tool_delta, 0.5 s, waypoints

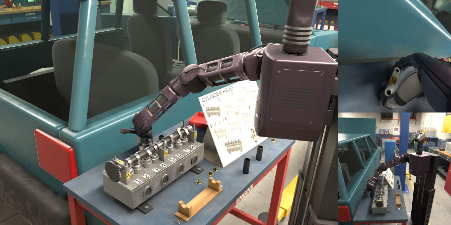R -105 744 1254, 0 100 0, 2 0 100, 62, tips 13 2 104, 20 78 106, 5 76 105, -8 34 55, -18 32 50. Base. Camera 1559, 1 41 91, 100 -2 0

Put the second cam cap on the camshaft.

R500499468501499499484t500506500i500498500m500498499r500500498l501500498 B500500500
